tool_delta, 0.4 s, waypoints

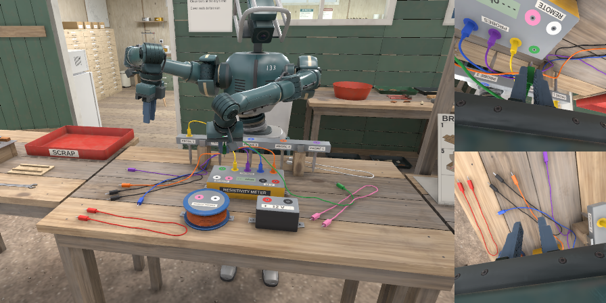R -263 284 938, -16 99 4, 21 -1 98, 26. L -10 382 898, -2 84 54, -100 0 -5, 12. Base. Camera 539, 0 40 92, 100 0 0

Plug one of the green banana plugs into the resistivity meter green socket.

R499500500 L499501560495495494488 B500500500
